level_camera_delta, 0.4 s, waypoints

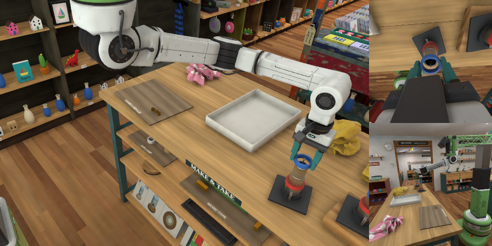R 376 596 616, 0 100 0, 77 0 -64, 51. Base. Camera 757, 2 61 79, 100 -4 0

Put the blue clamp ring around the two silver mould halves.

R500526500500500500492 B500500500
